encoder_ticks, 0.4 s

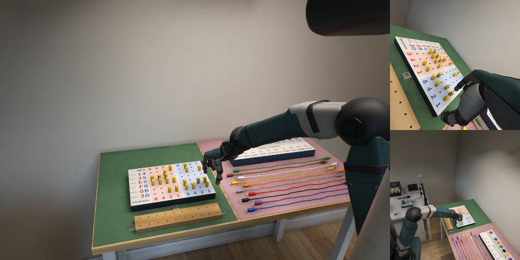R joints -31 16 110 17 0, 526 302 98, 1 0 -100, 85 52 1, 37, tips 15 13 124, 15 87 125, 7 44 74. Torso joints 488. Camera -274 411 692, 89 -5 -45, -4 -100 3
1690,2234,3297,2236,2047,37,15,13,124,15,87,125,7,44,74,488

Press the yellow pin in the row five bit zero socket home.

1648,2132,3345,2294,2046,35,15,13,124,15,81,125,6,44,74,488
